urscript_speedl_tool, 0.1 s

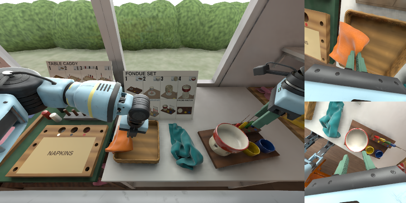R 344 272 187, -1 100 0, 69 1 72, 42. L -105 462 227, -30 95 0, 95 30 0, 8. Base. Head 0 46. Camera 549, 0 72 70, 100 0 0

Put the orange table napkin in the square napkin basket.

speedl(in_tool([0.000, 0.000, 0.000, 0.00, 0.00, 0.00]), a=5) # right
rq_move(158) # right
speedl(in_tool([-0.003, 0.093, 0.029, 0.04, -0.02, 0.01]), a=5) # left
rq_move(243) # left
set_base([0.000, 0.000, 0.00])
set_head([0.00, 0.00])
